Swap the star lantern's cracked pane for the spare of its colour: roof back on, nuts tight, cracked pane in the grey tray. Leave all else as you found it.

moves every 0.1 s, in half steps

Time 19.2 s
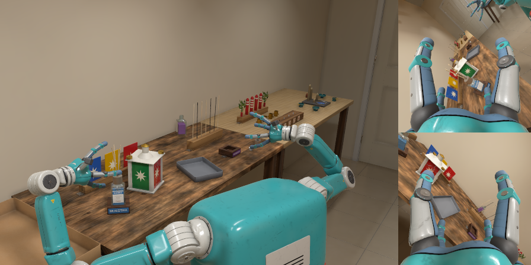C520 R557642656407506536536497593126t500427623i572500623m500572623r428500623e654692649 L425643557562507578578504438126t500573623i573500623m500427623r427500623e417702492

R502498499 L502498499
R502496499 L502496499
R502488499e498494501 L501490497e499494503
R501480497e497486499 L501480497e501486506
R501476497e499480498 L501474497e503480505
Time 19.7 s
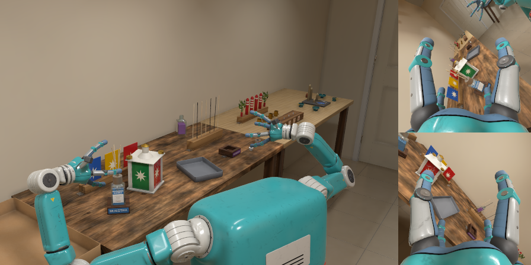C520 R557640655407506536536497593126t500427623i572500623m500572623r428500623e653690649 L425641557562507578578504438126t500573623i573500623m500427623r427500623e417700493

R501470497e501476497 L502468499e502474503
R502462499e501468497 L502462499e502468503
R502454499e501462497 L502456499501500502500e502460503
R502450499e501456497 L501450497e502456503
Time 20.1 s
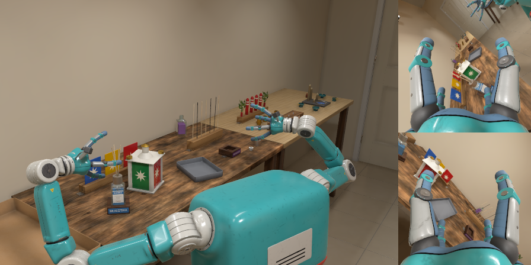C520 R557632655407506536536497593126t500427623i572500623m500572623r428500623e653683649 L425633557562507578578505438126t500573623i573500623m500427623r427500623e418693493

R502446499e501450497 L501446497e500452504
R502446499501500502500e502450499 L502448499e500452504
R501456497e501462497 L500456500e503460501
R502458499e501462497 L500458500e503460501
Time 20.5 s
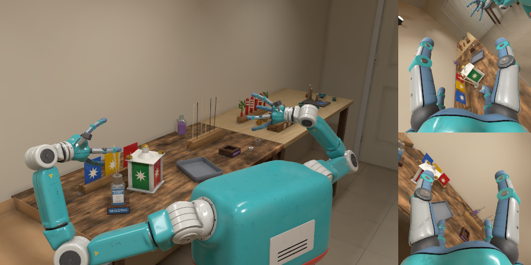C520 R557621655407506536536497593126t500427623i572500623m500572623r428500623e654672648 L425622557562507578578505438126t500573623i573500623m500427623r427500623e418682494

R502460499e501462497 L502460499e503464501
R500464500e501464497 L502462499e503466501
R500464500e501466497 L500462500e503466501
R502462499e499464498 L499462498e503464501
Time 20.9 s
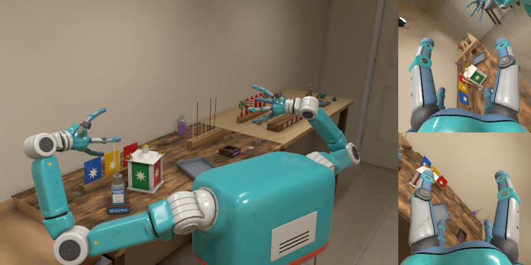C520 R557613655407506536536497593126t500427623i572500623m500572623r428500623e654664648 L425614557562507578578505438126t500573623i573500623m500427623r427500623e418674495

R501464497e499468498 L501466497e504468500
R501460497e499464498 L502462499e504464500
R500456500e501458497 L502454499e503458501
R500458500e501458497 L500456500e503458501
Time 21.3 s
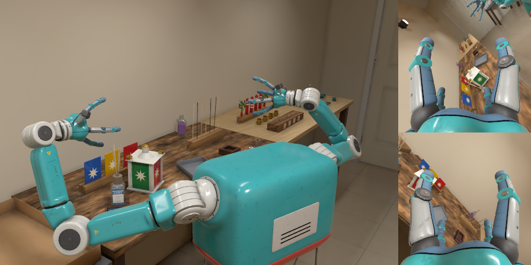C520 R557604655407506536536497593126t500427623i572500623m500572623r428500623e654655647 L425606557562507578578505438126t500573623i573500623m500427623r427500623e419665495

R502456499e501458497 L500456500e503458501
R502454499e500456500 L499454498e503458501
R502460499e499460498 L501460497e502462499
R502462499e500464500 L502462499e502464499
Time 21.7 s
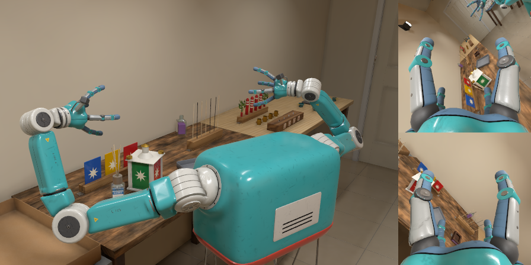C520 R557595655407506536536497593126t500427623i572500623m500572623r428500623e654646647 L425597557562507578578505438126t500573623i573500623m500427623r427500623e419656495

R500464500e499466498 L502464499e503468501
R500460500e500460500 L500458500e501462502
R502462499e500464500 L500462500e503466501
R502462499e499464498 L502464499e503466501
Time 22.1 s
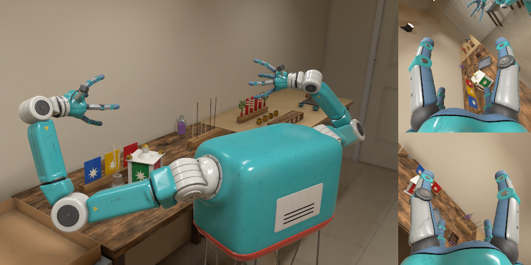C520 R557588655407506536536496593126t500427623i572500623m500572623r428500623e654638647 L425589557562507578578505438126t500573623i573500623m500427623r427500623e419648495

R502462499e499464498 L502462499e503466498
R501462497e499464498 L501462497e502464499
R499460498e500460500 L501460497e501462502
R500460500e500462500 L500460500e501464502
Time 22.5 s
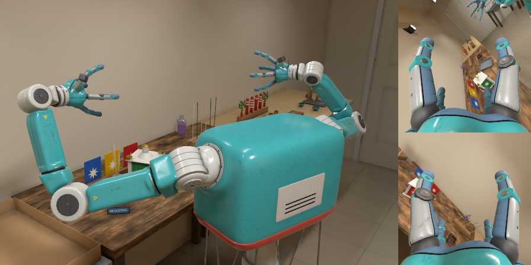C520 R557579655407506536536497593126t500427623i572500623m500572623r428500623e654630646 L425581557562507578578505438126t500573623i573500623m500427623r427500623e419640495

R502464499e500466500 L500462500e502466499
R502466499499500498500e500468500 L502464499e502468499
R502462499e500464500 L502462499e502466499
R500458500e500462500 L502460499e501462502
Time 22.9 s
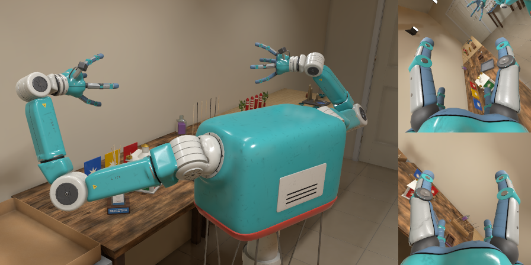C520 R557572655407507536536497593126t500427623i572500623m500572623r428500623e654622646 L425573557562507578578505438126t500573623i573500623m500427623r427500623e420632495

R500458500e500462500 L499458498499500498500e501462502
R502458499e500462500 L499458498e500460500
R501460497e502464499 L502460499e502464499
R501458497e502462499 L502458499e502462499
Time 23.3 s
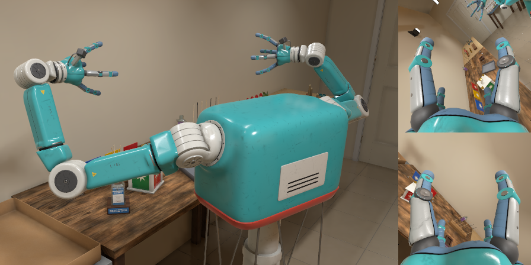C520 R557563656407507536536497593126t500427623i572500623m500572623r428500623e654613646 L425564557562507578578504438126t500573623i573500623m500427623r427500623e420623495

R502460499e501464497 L502460499e502462499
R502464499e501470497 L502464499e502466499
R500470500e501476497 L502470499e503472501
R500478500e501482497 L499478498e501480502
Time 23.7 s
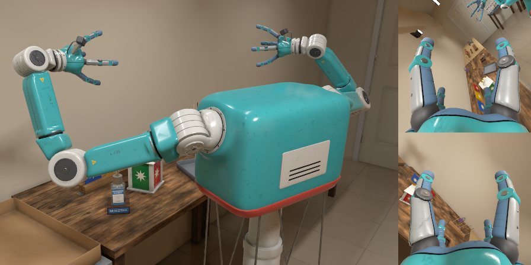C520 R557555656407507536536497593126t500427623i572500623m500572623r428500623e654606646 L425557557562507578578504438126t500573623i573500623m500427623r427500623e420615495

R501486497 L499486498e500488500
R501492497
L502494499
hold
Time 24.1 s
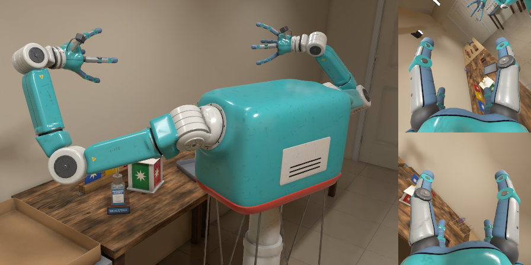C520 R557554655407507536536497593126t500427623i572500623m500572623r428500623e654604646 L425555557562507578578504438126t500573623i573500623m500427623r427500623e420614495

hold
hold
B500500497
B500500487
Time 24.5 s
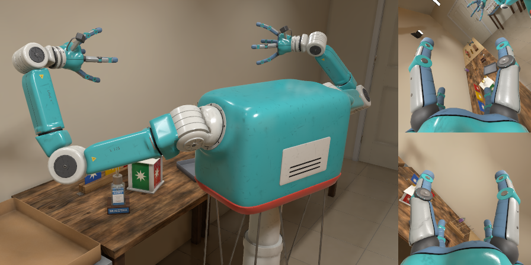C520 R557554656407507536536497593126t500427623i572500623m500572623r428500623e654604646 L425555558562507578578504437126t500573623i573500623m500427623r427500623e420614495

B500500472
R503496498 L503496501 B500499457
R504498500 B500498445
B500497436
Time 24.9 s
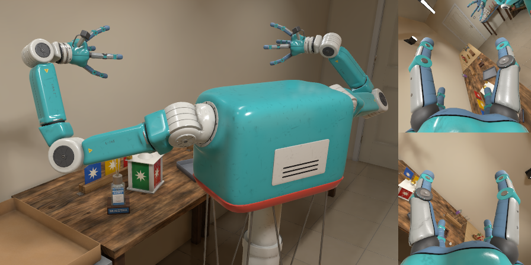C520 R573554654413507548548497588126t500427623i572500623m500572623r428500623e665604633 L428555575572507569569504428126t500573623i573500623m500427623r427500623e416614510

R501498502 B500496430
L500498500 B500494429
B500493431
L501498502 B500491437
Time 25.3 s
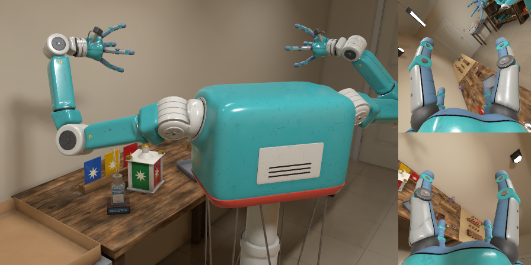C520 R595554647424507565565497576126t500427623i572500623m500572623r428500623e681605608 L437555599585507553553504415126t500573623i573500623m500427623r427500623e412614539

B501489445
B501487457
L499498498 B501486474
B502485488
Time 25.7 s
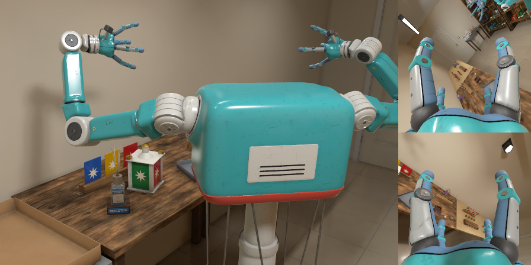C520 R606554642432507573573497568126t500427623i572500623m500572623r428500623e688605591 L444555613590507543543504410126t500573623i573500623m500427623r427500623e412614558

R496496498 L497498495 B505484502
B510484518
B517484537
L500498500 B525485557
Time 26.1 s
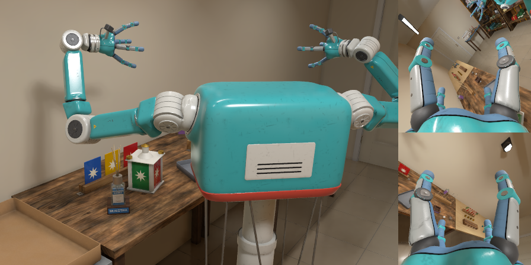C520 R604554647432506573573497569126t500427623i572500623m500572623r428500623e688604594 L442555616590507543543504410126t500573623i573500623m500427623r427500623e411614563

R497500507 B532486574
L497500502500498500500 B538488586
L497498499 B543490596
R498498501 B547493602
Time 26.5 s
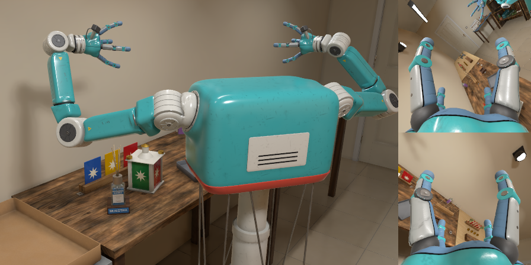C520 R581554672420506560560497580126t500427623i572500623m500572623r428500623e675604630 L427555613581507559559504419126t500573623i573500623m500427623r427500623e406614556

B550496605
B552499608
L499498498 B553502608
B553505600
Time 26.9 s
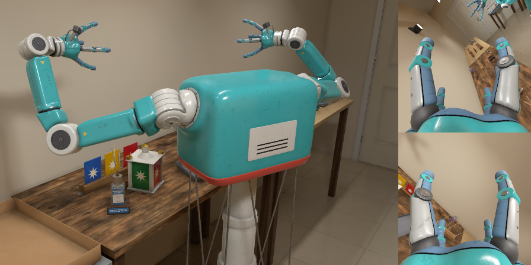C520 R543554697407507537537497593126t500427623i572500623m500572623r428500623e645604680 L409555600563507578578504437126t500573623i573500623m500427623r427500623e403614540

B551507587
B548509574
L500498500 B543510558
B536511539
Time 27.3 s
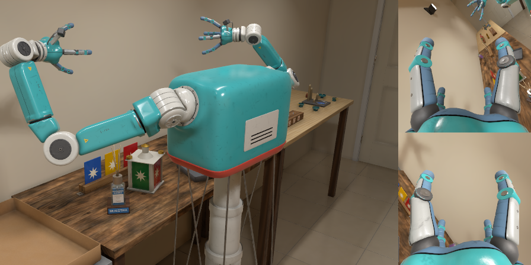C520 R504554710401507515515497599126t500427623i572500623m500572623r428500623e602604721 L397555584543507590590504457126t500573623i573500623m500427623r427500623e406614522

B529513518
R507496496 L502496499500502500500 B522514507
R508496498 L503496501 B513515497
hold
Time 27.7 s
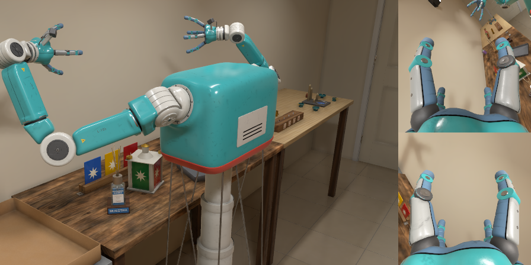C520 R487554715400507507507497600126t500427623i572500623m500572623r428500623e584604734 L389555583537507593593503463126t500573623i573500623m500427623r427500623e405614520

hold
hold
hold
hold
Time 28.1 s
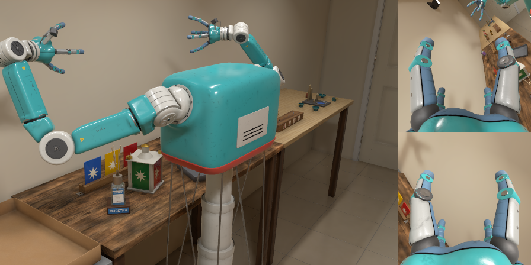C520 R491554715401507509509497600126t500427623i572500623m500572623r428500623e587604732 L390555584538507592592504461126t500573623i573500623m500427623r427500623e402614523

hold
hold
hold
hold
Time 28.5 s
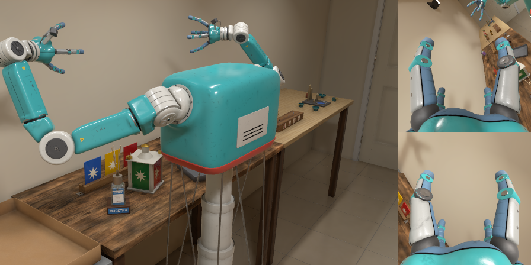C520 R491554715401507509509497600126t500427623i572500623m500572623r428500623e587604732 L390555584539507592592504461126t500573623i573500623m500427623r427500623e403614523

hold
R493506500493500497500t500504500i496500500m500496500r504500500 L504506507498502504500t500496500i496500500m500504500r504500500 B500500500
R486518499486500492500t500512500i488500500m500488500r512500500 L510516513494504509500t500488500i488500500m500512500r512500500
R474532500475502487500 L515530524488508512500t500488500i488500500m500512500r512500500
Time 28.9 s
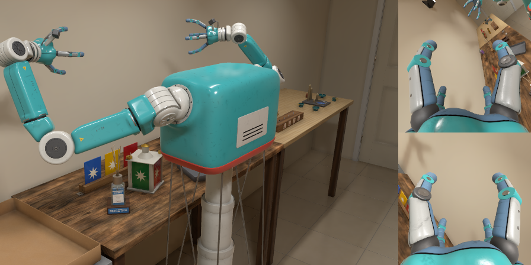C520 R488557715401511509509504599116t500435624i565500624m500565624r435500624e587603732 L391558586540512591591506459117t500565624i565500624m500435624r435500624e402614524

R464548499465504482500t500510499i490500499m500490499r510500499 L521546534484512517500t500490500i489500500m500511500r511500500
R451566497456506475500t500507499i490500499m500490499r510500499 L528562546480516524500t500493500i489500500m500511500r511500500
R445582494451510469500t500506500i489500500m500489500r511500500 L536572555477520531500t500495500i489500500m500511500r511500500
R445592494450514465500t500505500i488500500m500488500r512500500e451484516 L538580561473522533500t500495500i489500500m500511500r511500500
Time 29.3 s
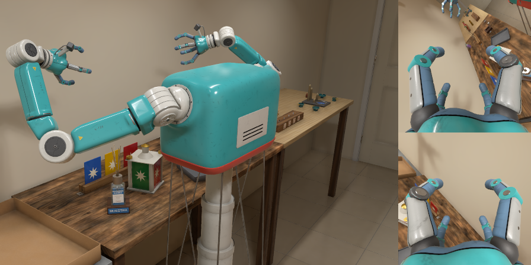C520 R477574714406534507519534592095t500444623i553500623m500553623r447500623e582598734 L398573597547534581582516446095t500556624i552500623m500448623r448500623e402615527

R449600494453516461500t500506500i487500500m500487500r513500500e437500515 L540586565472522534500t500495500i489500500m500511500r511500500
R455606492458518458500t500507500i488500500m500488500r512500500 L541588566470522535500t500493500i489500500m500511500r511500500e491488515
R463608490464520457500t500508500i488500500m500488500r512500500 L543588565471522537500t500492500i488500500m500512500r512500500e489480516
R476610491473522456500t500508500i488500500m500488500r512500500 L542586564473522536500t500491500i488500500m500512500r512500500e488486533
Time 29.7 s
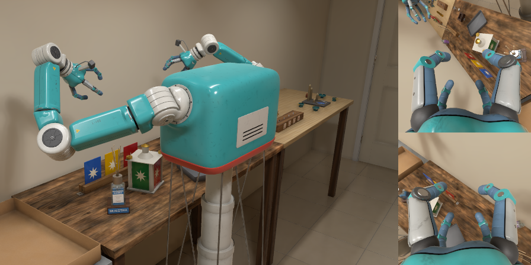C520 R468599712423564505545549574073t500453623i539500623m500539623r461500623e568599737 L407594612546564562566522428074t500548624i540500624m500460624r460500624e400613532

R488612496480524456500t500508500i488500500m500488500r512500500 L543586565472522534500t500491500i488500500m500512500r512500500e487494555
R499614503486526455500t500511500i488500500m500488500r512500500 L544586567472522534500t500491500i487500500m500513500r513500500e485480552
R510610508492526456500t500512500i488500500m500488500r512500500 L543586565472522534500t500488500i489500500m500511500r511500500e485474556
R519602512498522459500t500512500i489500500m500489500r511500500 L543588563471522537500t500487500i494500500m500506500r506500500e491484576
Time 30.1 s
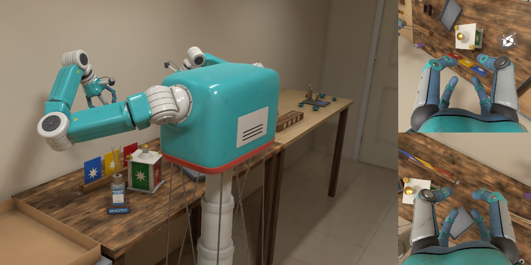C520 R469625713451587510573535559047t500465623i526500623m500526623r474500623e557604737 L416614626535586538547519414049t500536624i527500624m500473624r473500624e396609544

R523592514502518461500t500512500i495500500m500495500r505500500 L545588566473522536500t500487499i496500499m500504499r504500499e493478584
R523576514504516469500t500512500i495500500m500495500r505500500 L545588566472522534500t500496499i492500498m500508498r508500498e498476588
R522556512505512478500t500505500i497500499m500497499r503500499 L542588564472522534500t500488495i479500491m500521491r521500491e504474594
R516536507503506486500t500507497i485500494m500485494r515500494 L537586557475520532500t500497499i496500499m500504499r504500499e514484595
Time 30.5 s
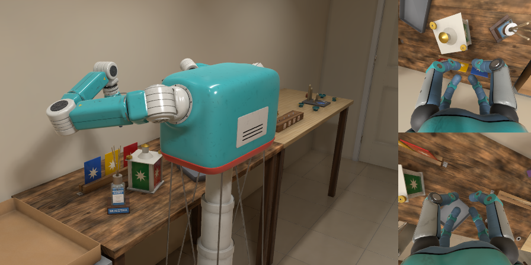C520 R473641716472594517584516551030t500477623i520500623m500520623r480500623e554608736 L425634640515598513527509404024t500523621i514500620m500486620r486500620e396605565

R509520504500502493500t500503500i499500500m500499500r501500500 L534580547479516527500t500489497i489500495m500511495r511500495e522500585
R506506501501502497500t500507497i491500496m500491496r509500496 L528574537484512519500t500502502i511500504m500489504r489500504
Rt500515494i483500490m500483490r517500490 L520566528488510515500t500502502
Rt500499501i502500501m500502501r498500501 L511552514494506509500
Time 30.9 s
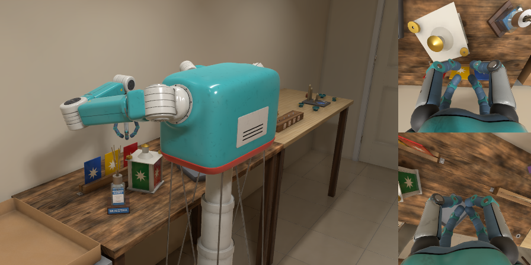C520 R474643717474595518585514550006t500488619i507500617m500507617r493500617e554609736 L430650648501600500517500401029t500522622i520500622m500480622r480500622e401606580

Rt500504499i495500498m500495498r505500498 L508536505498502504500
Rt500493505i512500506m500511506r488500506 L503524501499500503500
Rm500509504 L502514499
hold
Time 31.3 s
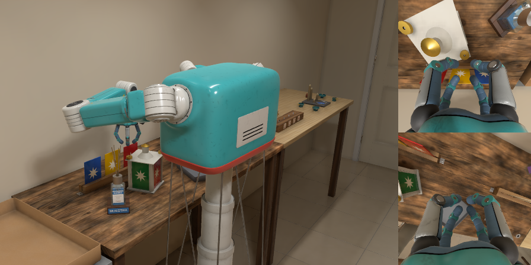C520 R474643717474595518585514550020t500482623i516500622m500516623r484500622e554609736 L430656648500600500517500401033t500523623i523500623m500477623r477500623e402609582

hold
R502498499
hold
Ri501500500r499500500
hold
R502496499 L502496499
L503494498
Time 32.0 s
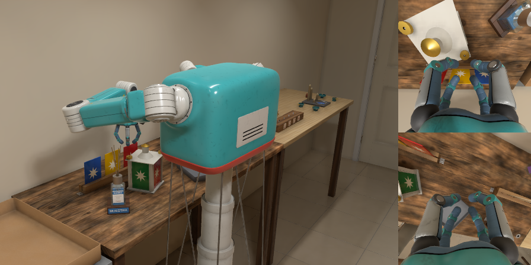C520 R474643717474595518585514550024t500481624i519500623m500519623r481500623e554609736 L430655648500600500517500401033t500523623i523500623m500477623r477500623e402609581

Rt500500499
R501496497
hold
hold
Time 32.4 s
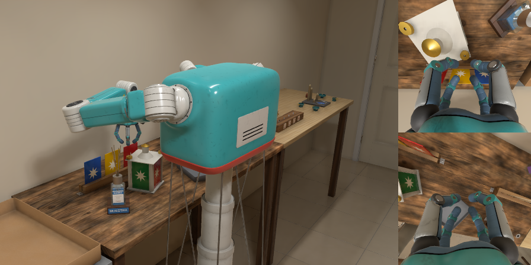C520 R474643717474595518585514550024t500481623i519500623m500519623r481500623e554609736 L430655648500600500517500401033t500523623i523500623m500477623r477500623e402609581

Le497492499
Le489460502
L502498499e487438506
Le489434505
